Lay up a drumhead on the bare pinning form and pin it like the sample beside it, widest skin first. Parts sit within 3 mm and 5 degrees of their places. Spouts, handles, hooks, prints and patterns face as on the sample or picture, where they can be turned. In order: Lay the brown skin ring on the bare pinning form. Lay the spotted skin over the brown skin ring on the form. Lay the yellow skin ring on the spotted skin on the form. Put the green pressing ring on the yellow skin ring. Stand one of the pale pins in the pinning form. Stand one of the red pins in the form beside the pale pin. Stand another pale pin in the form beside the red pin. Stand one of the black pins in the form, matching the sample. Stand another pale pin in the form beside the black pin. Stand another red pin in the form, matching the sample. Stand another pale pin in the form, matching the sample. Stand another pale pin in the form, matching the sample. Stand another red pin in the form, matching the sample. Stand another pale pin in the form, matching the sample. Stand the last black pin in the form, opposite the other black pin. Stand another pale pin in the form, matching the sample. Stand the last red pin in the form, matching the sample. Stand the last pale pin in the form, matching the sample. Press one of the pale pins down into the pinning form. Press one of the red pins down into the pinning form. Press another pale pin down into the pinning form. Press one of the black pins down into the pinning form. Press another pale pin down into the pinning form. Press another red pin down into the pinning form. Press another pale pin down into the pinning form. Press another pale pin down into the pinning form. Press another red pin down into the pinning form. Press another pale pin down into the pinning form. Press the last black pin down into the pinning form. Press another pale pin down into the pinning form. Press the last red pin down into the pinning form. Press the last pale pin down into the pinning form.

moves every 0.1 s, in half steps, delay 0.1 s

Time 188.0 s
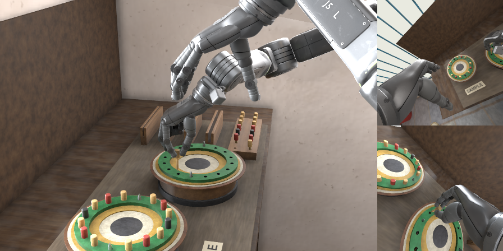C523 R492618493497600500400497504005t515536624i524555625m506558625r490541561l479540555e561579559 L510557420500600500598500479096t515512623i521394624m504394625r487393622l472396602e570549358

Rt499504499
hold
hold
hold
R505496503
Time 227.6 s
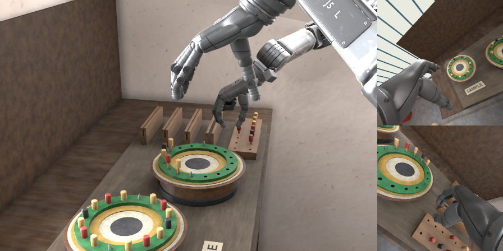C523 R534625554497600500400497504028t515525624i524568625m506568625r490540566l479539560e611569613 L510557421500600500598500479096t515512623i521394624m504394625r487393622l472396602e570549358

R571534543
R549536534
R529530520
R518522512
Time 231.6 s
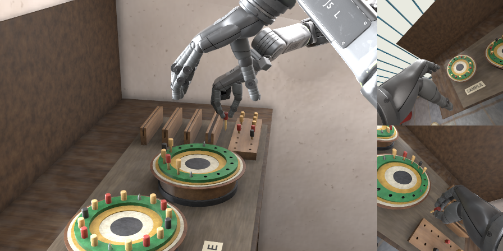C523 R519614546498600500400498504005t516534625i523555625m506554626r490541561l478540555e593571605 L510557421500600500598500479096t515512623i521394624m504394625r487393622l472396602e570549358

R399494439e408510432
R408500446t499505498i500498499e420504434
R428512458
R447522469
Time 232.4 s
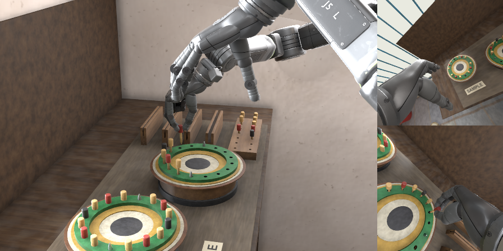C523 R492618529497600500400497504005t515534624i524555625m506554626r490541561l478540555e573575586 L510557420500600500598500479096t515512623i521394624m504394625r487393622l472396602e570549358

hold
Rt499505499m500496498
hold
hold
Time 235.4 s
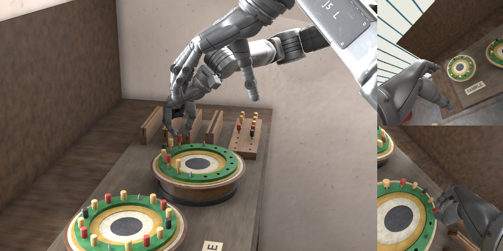C523 R493620531497600500400497504015t515529624i524560625m506559625r490541561l478540555e574576587 L510557420500600500598500479096t515512623i521394624m504394625r487393622l472396602e570549358

R546476544t500496500r500500504e537480549
R565488562r500500502l500500502
R579502578498500500500r500500502
R586512585r500500502
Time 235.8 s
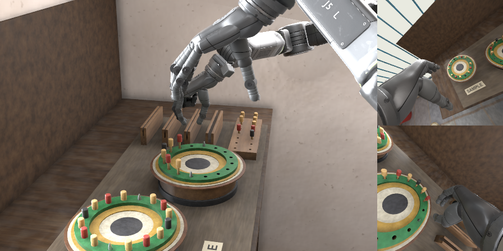C523 R505617543497600500400497504027t515525624i524567625m506568625r490541564l478540558e586573599 L510557420500600500598500479096t515512623i521394624m504394625r487393622l472396602e570549358

R591516588t500501500
R593518588l501499501
R591520588
R591520588
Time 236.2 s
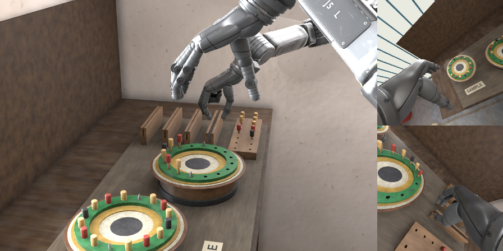C523 R523621561496600500400496504026t515526624i524567625m506568625r490541566l478539559e609567613 L510557421500600500598500479096t515512623i521394624m504394625r487393622l472396602e570549358

R591520588
R591520588
R584524581
R577526574
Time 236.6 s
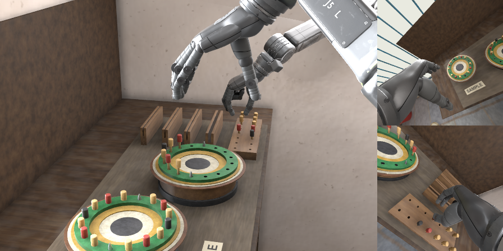C523 R542626579496600500400496504026t515526624i524567625m506568625r490540566l479539559e631553619 L510557421500600500598500479096t515512623i521394624m504394625r487393622l472396602e570549358

R558532557
R542534543
R526532527
R514520514
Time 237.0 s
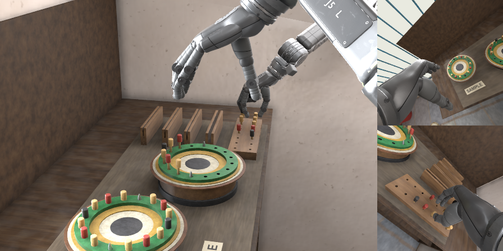C523 R551632589496600499400496504026t515526624i524567625m506568625r490540566l479539559e639546619 L511557421500600500598500479096t515512623i521394624m504394625r487393622l472396602e570549358

R507510505
R502502502
hold
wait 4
R495500497
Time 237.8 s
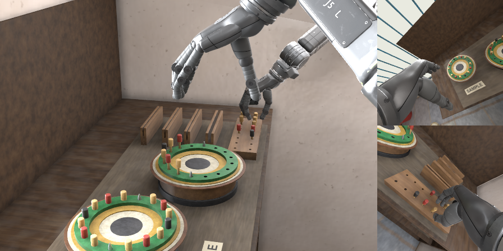C523 R552634590497600500400497504026t515526624i524567625m506568625r490540566l479539559e639546619 L510557421500600500598500479096t515512623i521394624m504394625r487393622l472396602e570549358

hold
hold
R498498500
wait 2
R500514500t500505500i500496500m500496500
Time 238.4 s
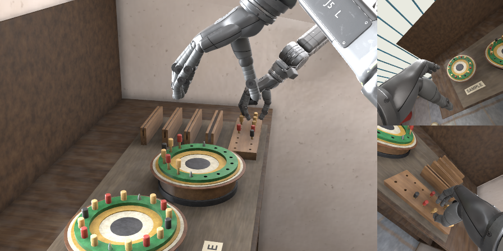C523 R552634589497600500400497504026t515526624i524567625m506568625r490541566l479539559e639547619 L510557421500600500598500479096t515512623i521394624m504394625r487393622l472396602e570549358

R500528500m500495500
R500526500t500505500i500495500m500495500
R500516500t500505500i500495500m500495500
Rt500504500i500495500m500495500
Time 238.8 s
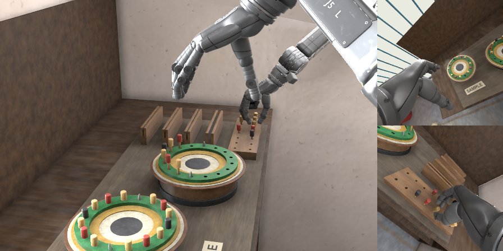C523 R552638589497600500400497504017t515531624i524563625m506563625r490541566l479539559e637549619 L510557421500600500598500479096t515512623i521394624m504394625r487393622l472396602e570549358

R500502500t500504500i500495500m500495500
Rt500505500i499495500m500495500
Rt500505500i499495500m500495500
Rt500500499i500495500m500497500
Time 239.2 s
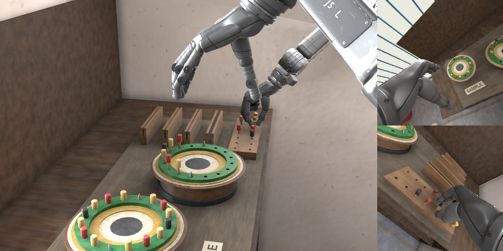C523 R552639589497600500400497504007t515535625i524557626m506557626r490540566l479539559e637550619 L511557421500600500598500479096t515512623i521394624m504394625r487393622l472396602e570549358

Rt500504498i500498499m500498499r500500499
Rt501506498r500500497l500500498
R500498500t501508498i499499499m500498498
R500488500r500500497l501500497
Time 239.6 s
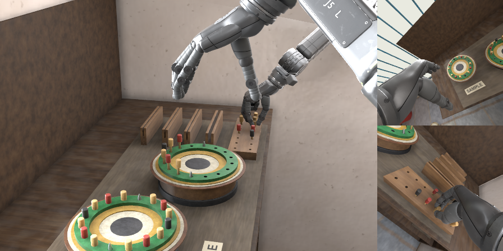C523 R552639589497600500400497504006t515535624i524556625m507557626r490540565l479539558e637549619 L510557421500600500598500479096t515512623i521394624m504394625r487393622l472396602e570549358

R500474498t500505499r500500497l501501498
R498452498
R495438497
R483434482
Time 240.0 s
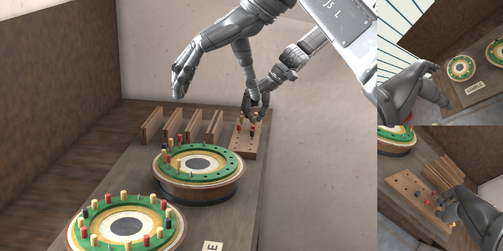C523 R552632589497600500400497504006t515536624i524557626m507557625r490540562l479540556e639545619 L510557421500600500598500479096t515512623i521394624m504394625r487393622l472396602e570549358

R467438462
R445442439
R429448423e427556498
R419458412e402566491
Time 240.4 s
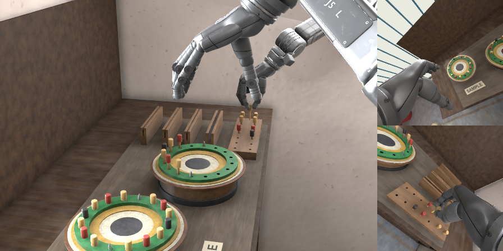C523 R544620580497600500400497504006t515536625i524557626m507557625r490540561l479540556e632551619 L511557421500600500598500479096t515512623i521394624m504394625r487393622l472396602e570549358

R417464411
R417478409
R415488409
R414494407
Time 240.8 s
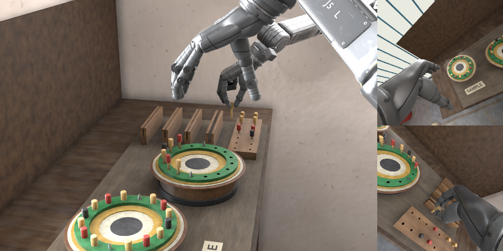C523 R526614561497600500400497504006t515536625i524557626m507557625r490540561l479540556e608565613 L510557421500600500598500479096t515512623i521394624m504394625r487393622l472396602e570549358

R416496407
R419498410e394530432
R426502417e406520430
R442512433
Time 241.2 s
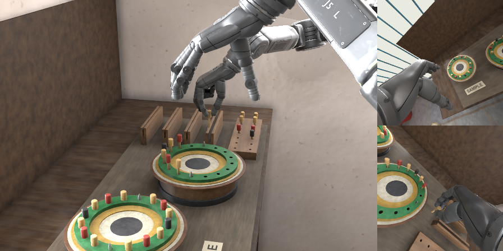C523 R509613542497600500400497504006t515536625i524557626m507557625r490540561l479540556e585572599 L510557420500600500598500479096t515512623i521394624m504394625r487393622l472396602e570549358

R461522453
R476520473
R488514486
R495506495
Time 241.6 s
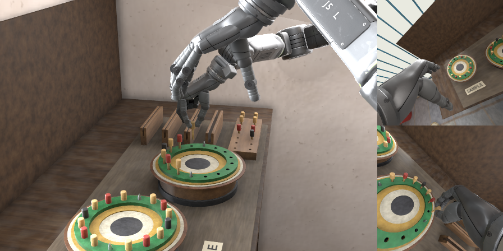C523 R501617533497600500400497504006t515536625i524557626m507557625r490540561l479540556e579576592 L510557420500600500598500479096t515512623i521394624m504394625r487393622l472396602e570549358

hold
hold
hold
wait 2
R506498503
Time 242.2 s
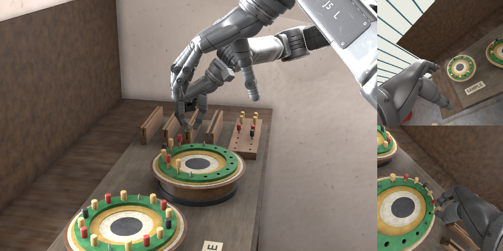C523 R500618532497600500400497504006t515536625i524557626m507557625r490540561l479540556e579576592 L510557420500600500598500479096t515512623i521394624m504394625r487393622l472396602e570549358

hold
R505498503
hold
hold
R500502500
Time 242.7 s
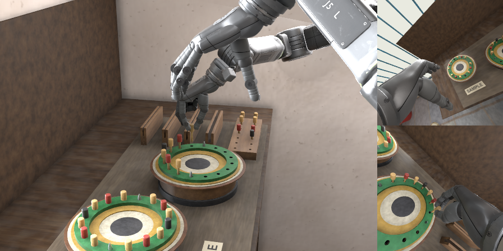C523 R501618533497600500400497504006t515536625i524557626m507557625r490540561l479540556e579576592 L510557420500600500598500479096t515512623i521394624m504394625r487393622l472396602e570549358

R500506500
R500510500
R502512500
R502514500
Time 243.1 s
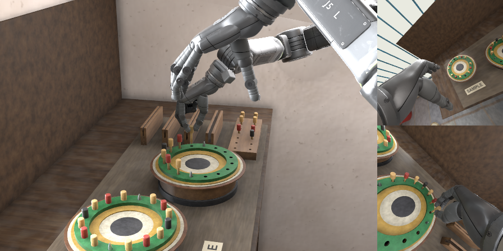C523 R501620532497600500400497504006t515536625i524557626m507557625r490540561l479540556e579577591 L510557420500600500598500479096t515512623i521394624m504394625r487393622l472396602e570549358

R502516502
R502518502
R502516502
R502510502
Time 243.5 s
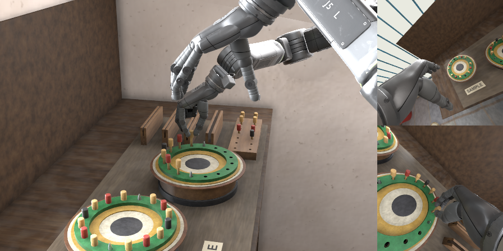C523 R501624532497600500400497504006t515536625i524557626m507557625r490540561l479540556e580579591 L510557420500600500598500479096t515512623i521394624m504394625r487393622l472396602e570549358

hold
hold
R502506502t500504499m500498500r500501499l500500499
R500510502t500501500i500499500m500499500r500500499l500500499
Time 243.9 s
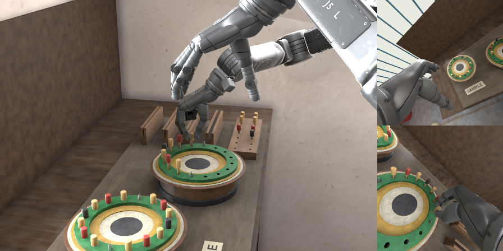C523 R501625532497600500400497504005t515536625i524556626m507557625r490541561l479540556e580579591 L510557420500600500598500479096t515512623i521394624m504394625r487393622l472396602e570549358

R502504500t500499500i500501500m500501500r500499500l500500501
R502490500t500499500i500502500r500500501l500500501
R502474502t500498500i500503500m500502500
R503458506t500498500i500503500m500503500
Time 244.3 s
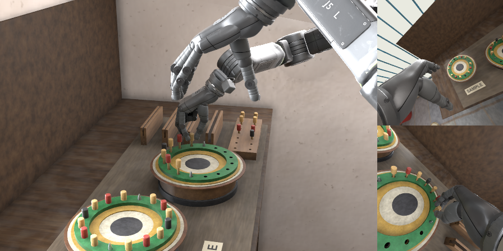C523 R501624532497600500400497504009t515534625i524558626m507558625r490540562l478540556e580579591 L510557420500600500598500479096t515512623i521394624m504394625r487393622l472396602e570549358

R513456520t500495500i500506500m500506500e505474522
R526464541t500492500i500509500m500509500r500500502l500500501
R544478569i500507500l501499503
R557494589r500500502
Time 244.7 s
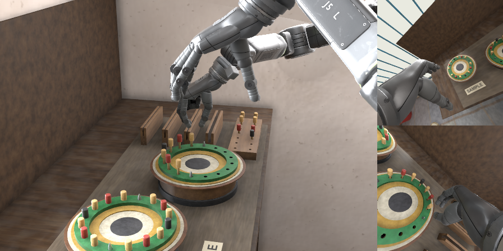C523 R505617540496600500400496504024t515527625i524567626m507566625r490541563l478540557e585574598 L510557420500600500598500479096t515512623i521394624m504394625r487393622l472396602e570549358

R567510606r500500502
R572518611r500500502l500500501
R574522613e611454559
R572522615e610444549
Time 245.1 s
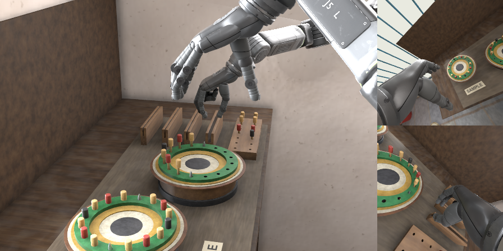C523 R519620563496600500400496504027t515526625i524568626m507568625r490540565l479539559e607567612 L510557421500600500598500479096t515512623i521394624m504394625r487393622l472396602e570549358

R573522617e608440540
R572524613e599442527
R570524610e587438518
R565526602
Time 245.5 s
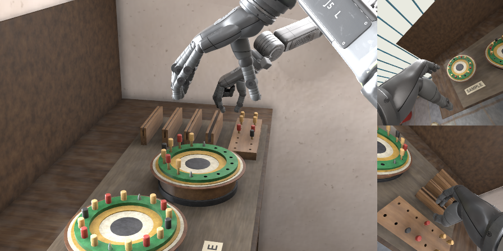C523 R534625586497600500400497504027t515526625i524568626m507568625r490540566l479539559e628555619 L510557421500600500598500479096t515512623i521394624m504394625r487393622l472396602e570549358

R552532582
R536538558
R521532537
R513524520
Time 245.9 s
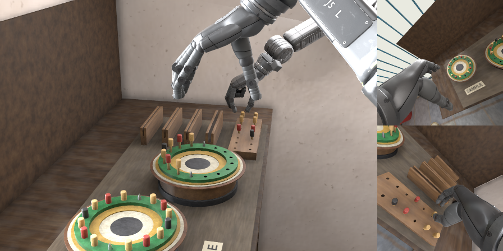C523 R543632600497600499400497504027t515526625i524568626m507568625r490540566l479539559e635549619 L511557421500600500598500479096t515512623i521394624m504394625r487393622l472396602e570549358

R505510509
hold
hold
hold
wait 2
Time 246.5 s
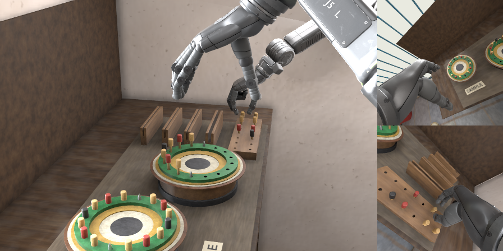C523 R543634601497600500400497504027t515526625i524568626m507568625r490540566l479539559e636549619 L510557421500600500598500479096t515512623i521394624m504394625r487393622l472396602e570549358

R495500497
hold
hold
hold
R500512500t500506500i500494500m500495500
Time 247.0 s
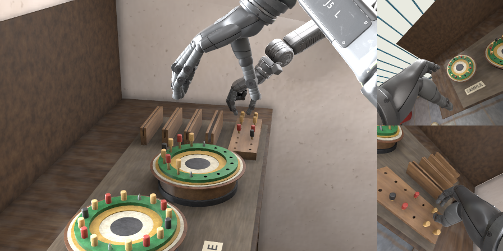C523 R543634601497600500400497504027t515526625i524568626m507568625r490540566l479539559e635550619 L510557421500600500598500479096t515512623i521394624m504394625r487393622l472396602e570549358

R500526500502500500500
R500526498t500506500i500494500m500495500
R500516498t500506500i500493500m500494500
Rt500506500i500494500m500495500
